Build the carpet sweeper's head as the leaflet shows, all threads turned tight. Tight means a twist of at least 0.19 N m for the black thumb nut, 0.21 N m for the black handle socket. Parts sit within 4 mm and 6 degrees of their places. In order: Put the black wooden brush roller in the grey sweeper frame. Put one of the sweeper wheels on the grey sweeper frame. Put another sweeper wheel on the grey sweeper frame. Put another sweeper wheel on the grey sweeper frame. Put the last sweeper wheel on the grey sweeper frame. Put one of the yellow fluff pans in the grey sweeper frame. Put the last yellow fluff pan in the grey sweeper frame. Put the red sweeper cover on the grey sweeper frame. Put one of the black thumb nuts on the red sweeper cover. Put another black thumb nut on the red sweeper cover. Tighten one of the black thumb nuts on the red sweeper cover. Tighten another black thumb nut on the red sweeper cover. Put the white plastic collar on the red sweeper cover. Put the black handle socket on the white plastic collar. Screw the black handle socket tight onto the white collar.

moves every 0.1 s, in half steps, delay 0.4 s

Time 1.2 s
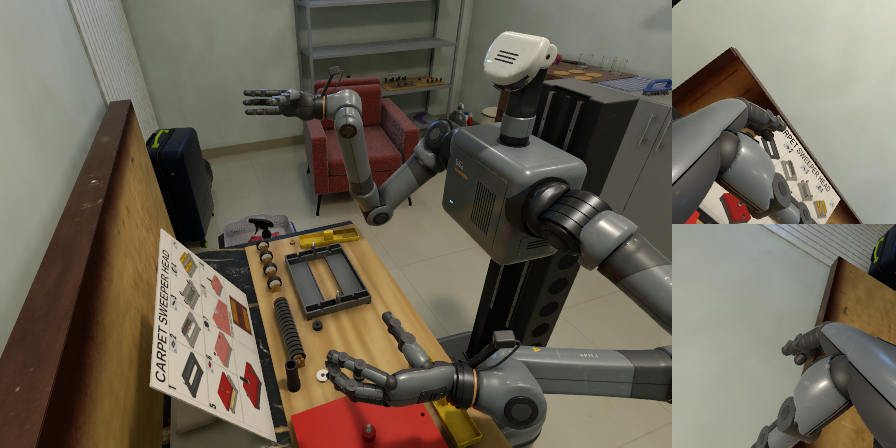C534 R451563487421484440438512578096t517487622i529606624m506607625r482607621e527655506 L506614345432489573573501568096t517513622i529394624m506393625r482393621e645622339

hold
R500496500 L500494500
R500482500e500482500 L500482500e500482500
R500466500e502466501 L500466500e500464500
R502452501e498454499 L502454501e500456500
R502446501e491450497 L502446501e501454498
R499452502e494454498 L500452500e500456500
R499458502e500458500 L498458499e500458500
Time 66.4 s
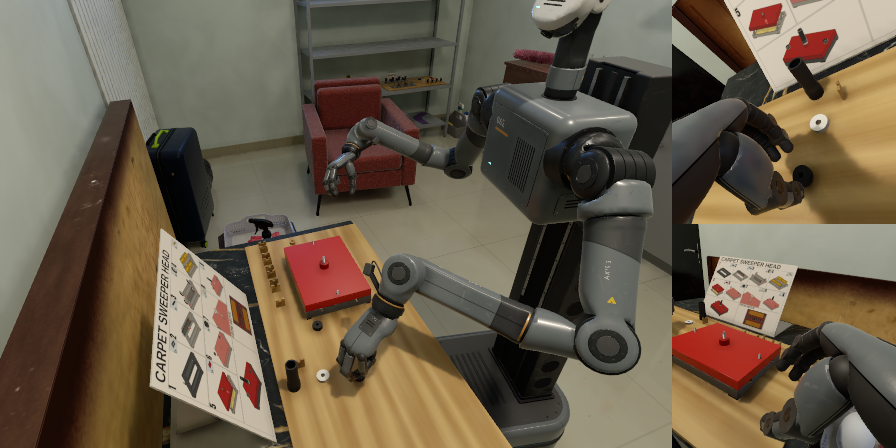C534 R501648521508581441416474452050t517514624i527580625m506580625r487540567e602640551 L506669376500600500574500567034t517478624i526428625m506428624r487460567e608633356

L500518500t500496500i500503500m500503500
L500512500t500494500i499506500m500505500
L500508500
L500506500t500495500i499506500m500505500
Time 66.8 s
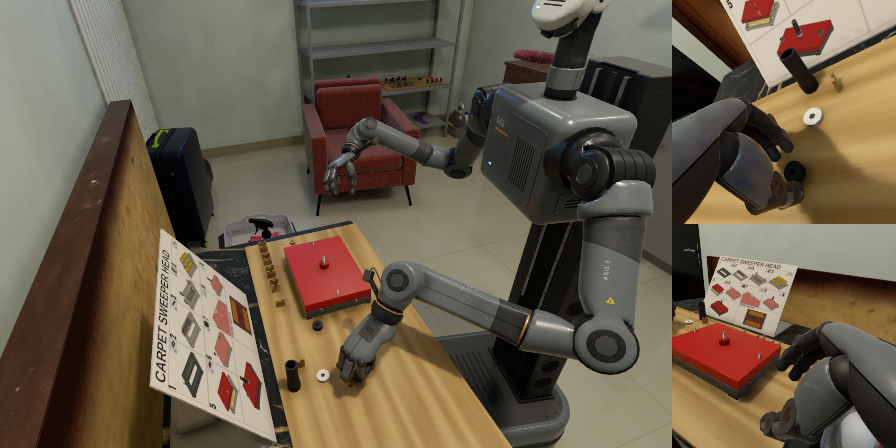C534 R501648521508581441416474452050t517514624i527580625m506580625r487540567e602640551 L506674376500600500574500567034t517478624i526428625m506428624r487460567e608634357

Lt500496500i499506500m500505500
Lt500495500i499506500m500505500
Lt500500499i500501500m500505500
Lt501496499i500503499m500501499
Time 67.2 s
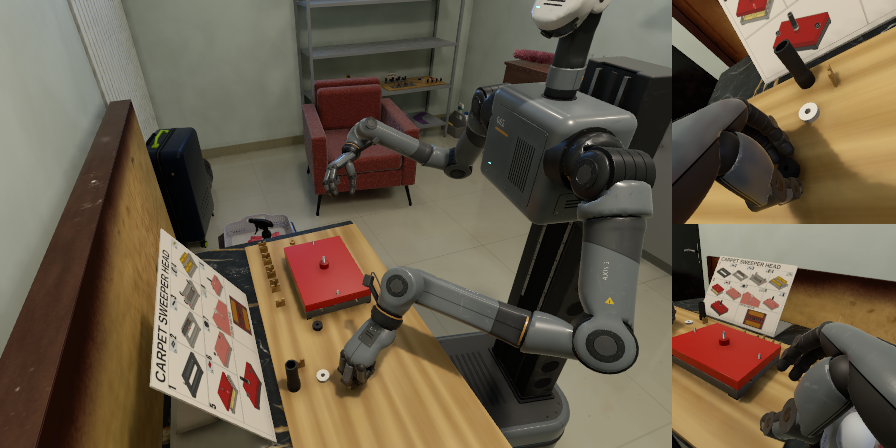C534 R501648521508581441416474452050t517514624i527580625m506580625r487540567e601640551 L506678376500600500574500567023t517473624i525433625m506432624r487460567e609634358

Lt501490497i500505498m500502498r500500498
L500498500t501488497m500502498r500500497
L500490500m500503499
L499478504t501491498r500500497
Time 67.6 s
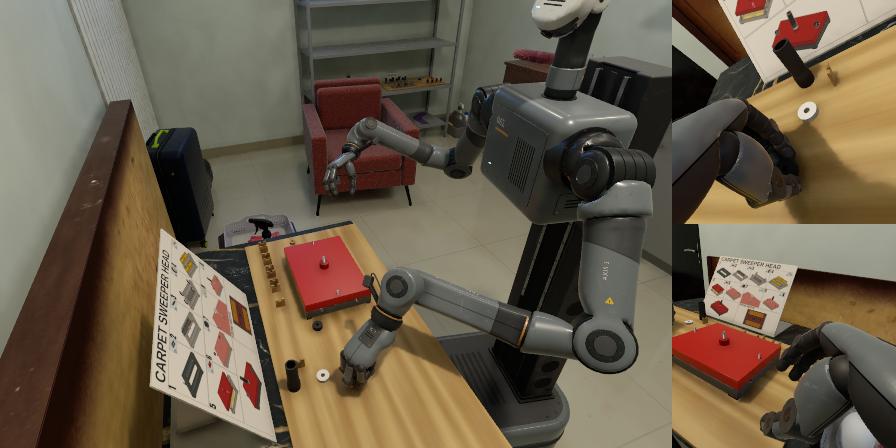C534 R501648521508581441416474452050t517514624i527580625m506580625r487540567e601640551 L506678376500600500574500567018t517472624i525437625m506437625r487460567e609634358

L497454518i500506499m500504499r500500497e482494497
L493430537500498500500r500500497e467496502
L487422565500496500500t501490497i499506498m500505498r500500497e447502522
L480428592500494500500t501489497r500500497e428508543
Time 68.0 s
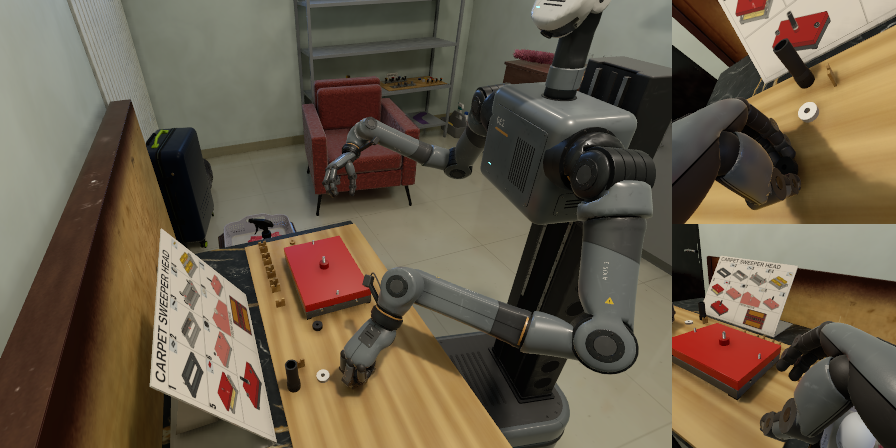C534 R501648521508581441416474452050t517514624i527580625m506580625r487540567e601640551 L506676376500600500574500567016t517470623i525437625m506436624r487460564e608634357

L477450608500494500500i499507498e422510556
L476472611500494500500t501488497m500505498r500499498e424510565
L476490613500494498500e429508572
L476498611500494500500r500499499e436504575
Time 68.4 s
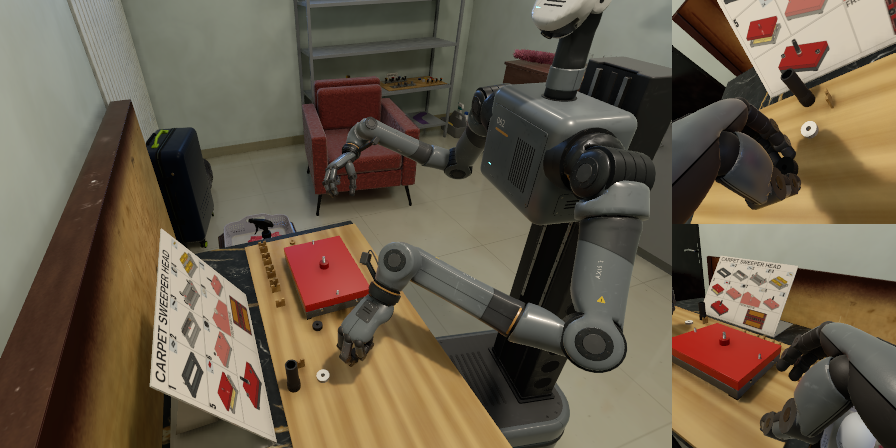C534 R501648520508581442416474452050t517514624i527580625m506580625r487540567e601640551 L504662386499600500572500569016t517470623i525438625m506436624r487460560e598634362

L478502602500494500500e447500571
L481506586r500499499e459496563
L489512557502498500500
L495516527502498500500
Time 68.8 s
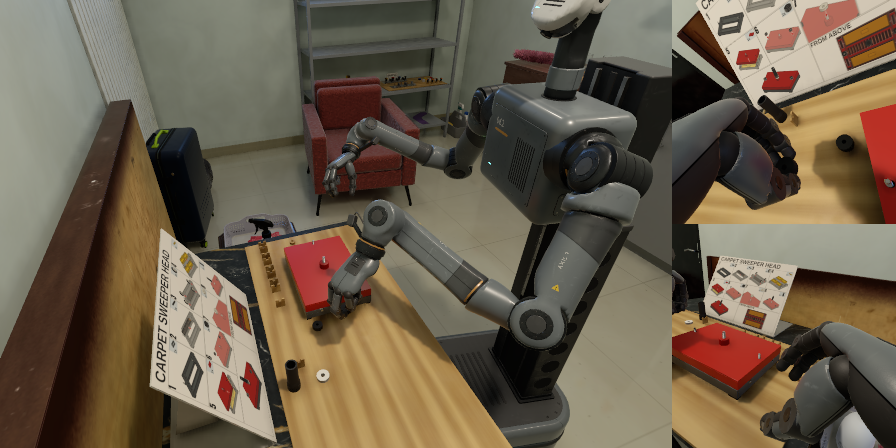C534 R501648521508581442416474452050t517514624i527580625m506580625r487540567e601640551 L499657411500600500569500572016t516470623i525438625m506436624r487459558e583636377

L498512508
L500504502
hold
hold
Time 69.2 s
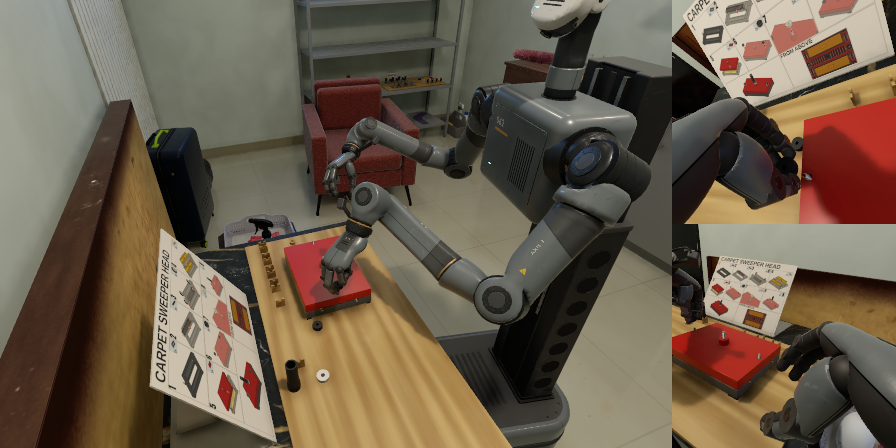C534 R501648521508581441416474452050t517514624i527580625m506580625r487540567e602640551 L496658426500600500567500574016t516470623i525438625m506436624r487458557e577635386

L500504500498498500500
L498508500498498498500
L498510502
L500508500
L502508500
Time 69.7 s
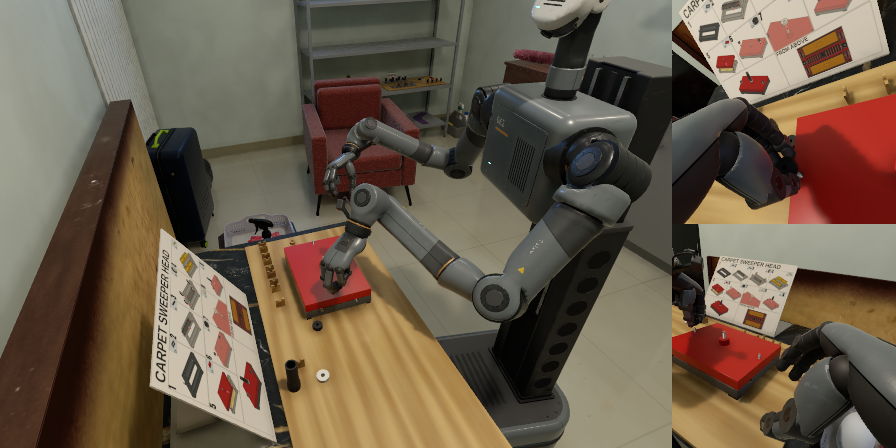C534 R501648521508581441416474452050t517514624i527580625m506580625r487540567e601640551 L495660427500600500567500575016t516470623i525438625m506436624r486458557e577636387

L500506500
L500504500
hold
hold
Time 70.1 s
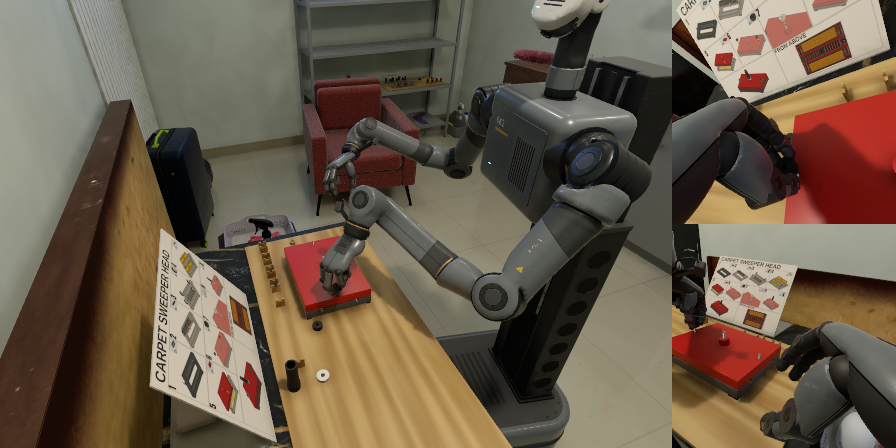C534 R501648521508581441416474452050t517514624i527580625m506580625r487540567e601640551 L495662427501600500566499575016t516470623i525438625m506436624r486458557e577636387

hold
L500504500
L500506500
L500506500
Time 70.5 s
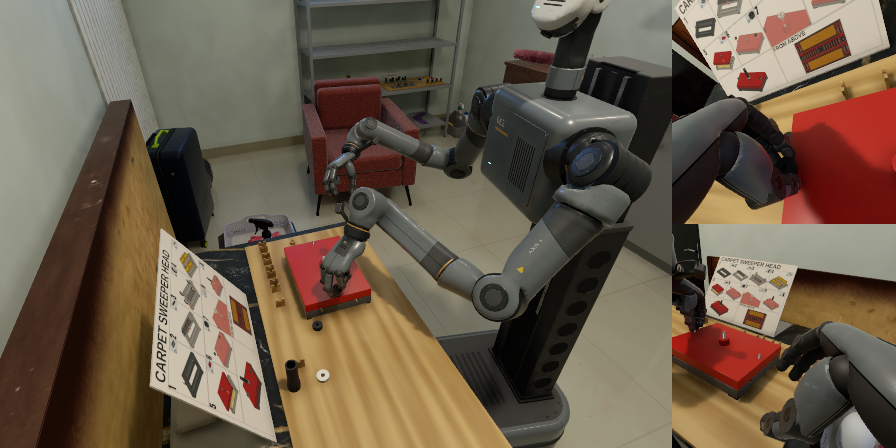C534 R501648521508581441416474452050t517514624i527580625m506580625r487540567e601640551 L495663427501600500566499575016t516470623i525438625m506436624r486458557e577636387

L500504500
hold
hold
hold
R498500491502500500500t500505500i500495500m500495500 Lt501494499i500504499m500503499
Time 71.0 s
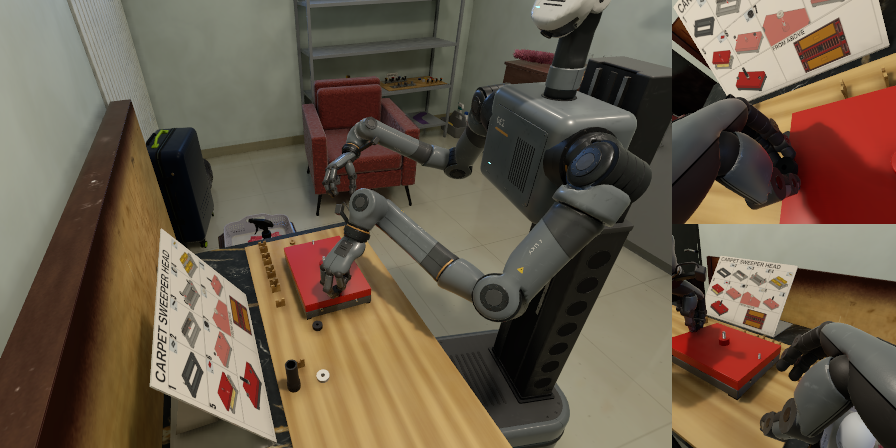C534 R501648521508581441416474452050t517514624i527580625m506580625r487540567e601640551 L495664427501600500566499575016t516470623i525438625m506436624r486458557e577636387

R496498477504500501500 L500498500t501500500i500501500m500501500
R493498444509498504500t500505500i500495500m500495500 Lt500501500i500499500m500499500
R487498412517496505500t500504500i500496500m500496500 L500500500t500501500i500498500m500498500
R483498389521496506500i500498500m500498500r500500499 L500498500t500502500i500498500m500498500
R481498378523498507500t500507499i500496499m500496499r500500498 L500494500t500503500i500497500m500497500
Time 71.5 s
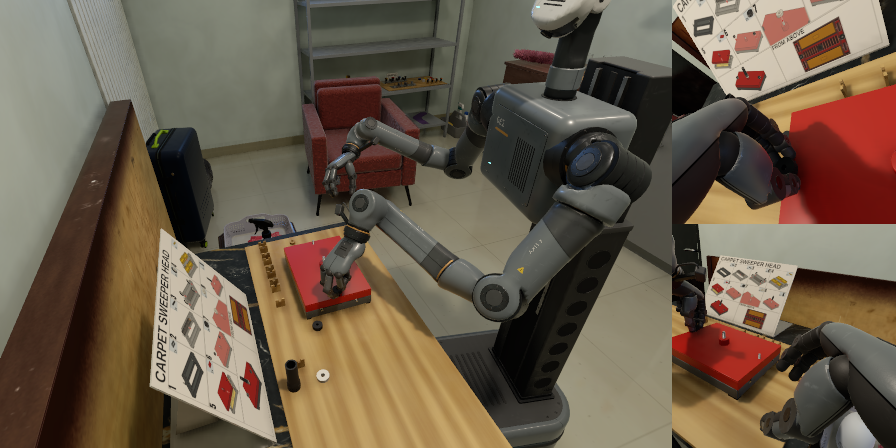C534 R501648520508581442416474452048t517515624i526579625m506579625r487540567e601640551 L495664427501600500566499575016t516470623i525438625m506436624r486458557e578636388

R482498374523498509500t500501500i500499500m500499500r500500499 L500486500t500507500i501491500m500492500r500501504
R482496374523496509500r500500501e444508463 L502474498t500501500i500497500m500498500r500501505
R482496374523496509500r500500501e436506453 L506448489504506503500t500505500i501494500m500495500r500502506
R482498374523496509500e431502448 L511430476507516507500t501503500m500498500r500501505
